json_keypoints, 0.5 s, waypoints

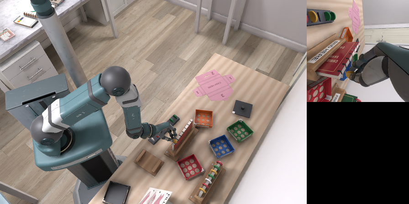R 133 477 176, 53 40 -75, -56 83 4, 0, tips 15 38 124, 25 52 126, 7 55 125. Base. Camera 604 266 1285, -54 15 -83, 37 93 -7
{"arm": {"points": [68.5, 429.2, 265.1, 138.2, 468.6, 175.1, 127.1, 485.2, 176.0], "thumb": [15.1, 38.4, 123.8], "index": [25.0, 52.3, 125.5], "middle": [6.7, 54.5, 124.9]}, "base": [0.0, 0.0, 0.000]}

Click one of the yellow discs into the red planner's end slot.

{"arm": {"points": [69.2, 429.2, 260.3, 138.4, 468.3, 169.9, 127.4, 484.9, 170.8], "thumb": [19.1, 58.4, 115.9], "index": [21.4, 41.3, 120.8], "middle": [5.6, 45.5, 120.5]}}
